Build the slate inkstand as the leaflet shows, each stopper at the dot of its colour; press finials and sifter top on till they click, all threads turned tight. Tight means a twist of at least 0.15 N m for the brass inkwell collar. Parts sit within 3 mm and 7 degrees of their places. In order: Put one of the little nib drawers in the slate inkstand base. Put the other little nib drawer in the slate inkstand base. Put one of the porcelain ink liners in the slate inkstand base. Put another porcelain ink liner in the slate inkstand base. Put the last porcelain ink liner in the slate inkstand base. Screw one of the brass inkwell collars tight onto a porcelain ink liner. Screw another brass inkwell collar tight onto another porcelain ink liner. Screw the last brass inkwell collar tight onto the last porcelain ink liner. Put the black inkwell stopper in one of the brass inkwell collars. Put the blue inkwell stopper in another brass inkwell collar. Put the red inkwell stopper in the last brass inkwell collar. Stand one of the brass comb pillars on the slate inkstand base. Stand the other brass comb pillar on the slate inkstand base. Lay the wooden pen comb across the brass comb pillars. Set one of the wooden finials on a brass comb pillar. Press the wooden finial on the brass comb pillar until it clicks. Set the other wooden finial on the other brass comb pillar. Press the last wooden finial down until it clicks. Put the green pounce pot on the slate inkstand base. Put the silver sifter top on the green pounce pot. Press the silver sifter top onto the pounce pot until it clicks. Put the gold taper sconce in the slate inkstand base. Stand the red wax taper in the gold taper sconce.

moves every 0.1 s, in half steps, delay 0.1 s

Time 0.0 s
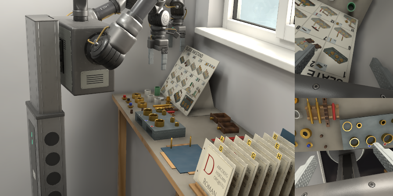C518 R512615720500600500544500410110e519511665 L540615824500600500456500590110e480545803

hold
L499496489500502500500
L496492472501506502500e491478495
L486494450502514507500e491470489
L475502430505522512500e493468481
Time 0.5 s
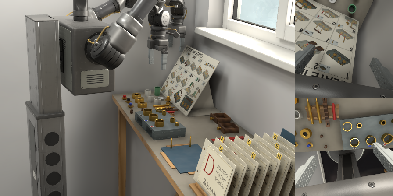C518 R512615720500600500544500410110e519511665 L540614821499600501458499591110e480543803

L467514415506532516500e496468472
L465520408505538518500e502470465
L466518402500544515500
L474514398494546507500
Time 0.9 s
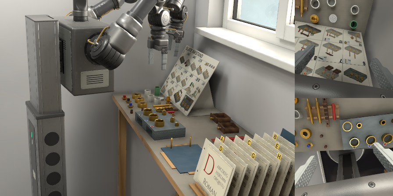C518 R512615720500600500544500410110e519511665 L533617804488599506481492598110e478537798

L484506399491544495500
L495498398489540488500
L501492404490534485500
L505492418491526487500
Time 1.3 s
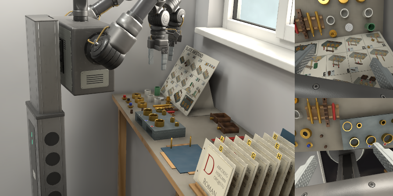C518 R512615720500600500544500410110e519511665 L531618783494600503512498599110e476533797

L504496437495518490500
L503502453495512494500
L502504473
hold
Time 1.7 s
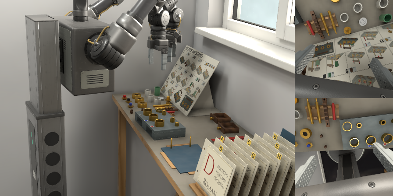C518 R512615720500600500544500410110e519511665 L532618770500600500523500597110e476532797

hold
hold
B497500495
B488500484
B476501467
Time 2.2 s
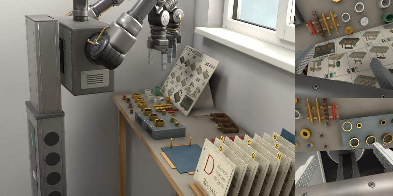C518 R512615720500600500544500410110e519511665 L532618770500600500524500597110e476532796

L496496493 B464502451
R493496489 B455502438
L495496490 B449503432
B447503428
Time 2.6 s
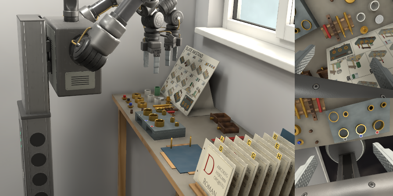C518 R503615702500600500532500405110e502511647 L529618749500600500536501593110e477533783

L499502502500502500500 B446504428
R499500502 L499500504 B451503434
B458502444
B467502457
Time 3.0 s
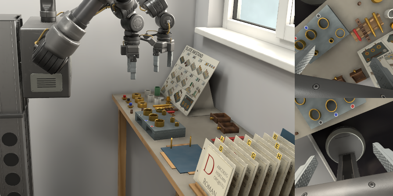C518 R482615677500600500512500401110e471511623 L517618717500600500555500584110e474533761

R505500506 B478501471
L507504506 B490501487
R507502506 L506504508500498500500 B499500490
B501500477
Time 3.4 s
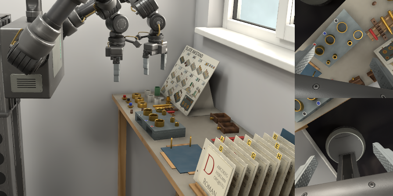C518 R470615667500600501503501400110e455511614 L509617704500600500562500578110e471533752

L502502499 B501500458
B500500444
R495498490 L495496488 B500500434
L497498495500502500500 B500500428
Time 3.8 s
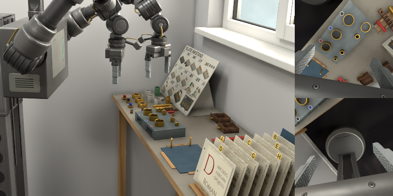C518 R470615659500600500493500400110e449511607 L512618692500600500569500572110e478533743

R500500500 L500500500 B500500430
B500500435
B500500444
B500500457
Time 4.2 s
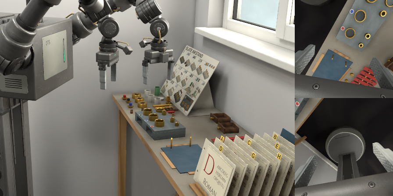C518 R463615639500600500473500404110e432511594 L511618664500600500583500556110e488533721

L499498502 B500500473
hold
R502500507 L504500507500498500500
hold
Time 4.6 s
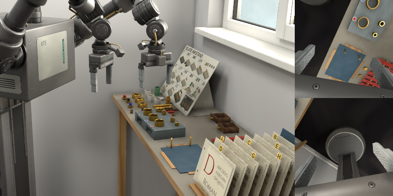C518 R459615631500600501464501407110e424511589 L509618651500600500587500548110e491533710

hold
hold
L510506509500506500500
L524514524500514500460
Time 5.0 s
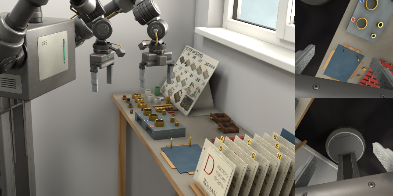C518 R459615633500600500465500406110e424511590 L509618653500600500587500550110e491533711

L541524539500524500460
L550530548500534500460
L555534554500546500460
L557534554500554500460
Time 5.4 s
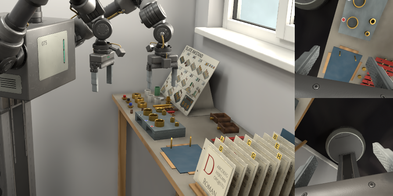C518 R459615633500600500465500406110e424511590 L517622660500600500594500535086e494535716

L559534555500558500460e521524535
L558536557500558500468e529538538
L558536557500556500500e527540537
L557534554500552500500e523538534
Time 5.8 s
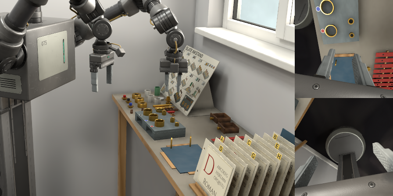C518 R459615632500600500465500406110e424511590 L528629671500600500600500496028e498540723

L550530548501542498500e519534527
L544526542501534498500e518536524
L532520532501522498500
L523514521500514500500
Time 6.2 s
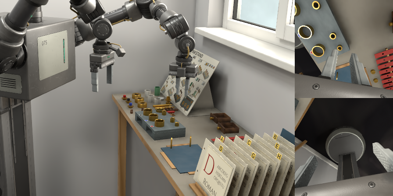C518 R459615633500600500465500406110e424511590 L539636681500600500594500465025e502548729

L511506512
L503502503
hold
hold
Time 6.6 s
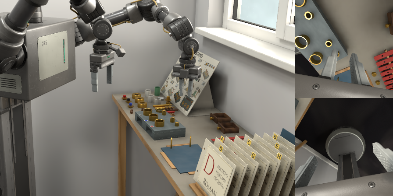C518 R459615633500600500465500406110e424511590 L542638684500600500591500460025e503549730

L510506509501506498500
L521514521503512497500
L536524534506520495500e508520502
L544530540509528492500e510528501
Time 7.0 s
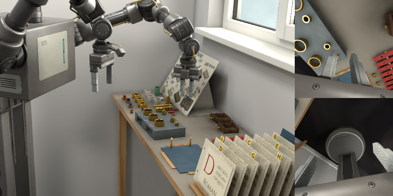C518 R459615632500600500465500406110e424511590 L544639686501600501590500456025e504550730

L552536549513538491500e510532501
L555536554515544490500e511534497
L557536554517548491500e512538495
L555536554519550491500e511540499
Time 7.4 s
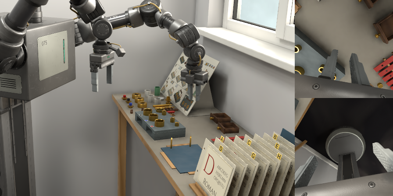C518 R459615633500600500465500406110e424511590 L554646696507599508576500435025e506556730

L556536552521552492500e511540493
L556536552523550494500e508542494
L556536552522546496500e507542492
L552536549520542496500e508546494
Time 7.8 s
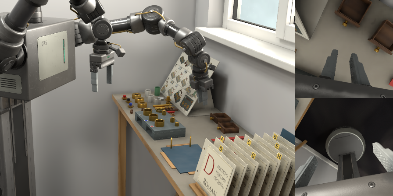C518 R459615633500600500465500406110e424511590 L566653707517597518549508413025e508565729

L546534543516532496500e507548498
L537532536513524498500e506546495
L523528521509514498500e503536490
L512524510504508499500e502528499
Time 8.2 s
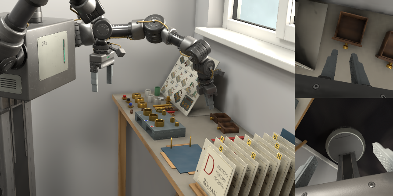C518 R459615633500600500465500406110e424511590 L575661716523594525527518405025e509575727

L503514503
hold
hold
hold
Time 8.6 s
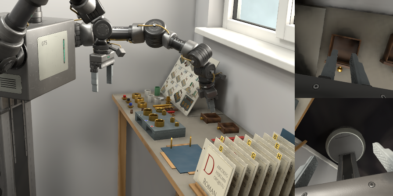C518 R459615632500600500465500406110e424511590 L577664717524594526524520405025e509578727

L482494497
L462490495
L445486496
L438488496
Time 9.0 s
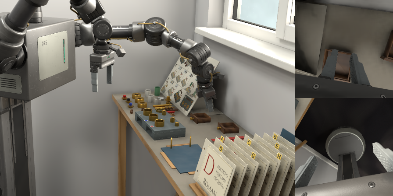C518 R459615632500600500465500406110e424511590 L573663717524594526524520405025e509576731

L456500495
L476516497499498502500
L492516498
hold
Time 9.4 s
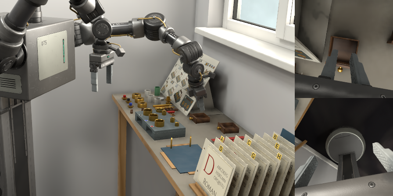C518 R459615633500600500465500406110e424511590 L564663716524594525524520405025e509573738

hold
hold
hold
hold
